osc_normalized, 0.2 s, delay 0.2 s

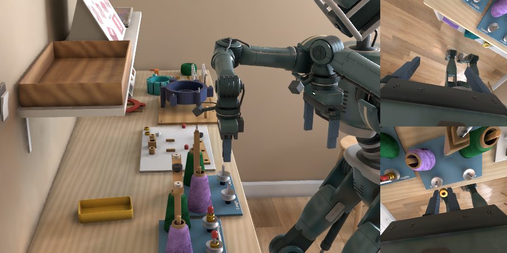R 452 27 149, 0 -1 -100, -23 -97 1, 19. L 307 286 301, 0 0 -100, 0 -100 0, 110. Base. Camera 962 1451 830, -25 -90 -36, -96 27 0

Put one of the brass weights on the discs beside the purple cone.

[0.002, 0.014, -0.064, 0.004, 0.008, 0.003, 0.78, 0.000, 0.000, 0.000, 0.000, 0.000, 0.000, -1.00, 0.000, 0.000, 0.000]
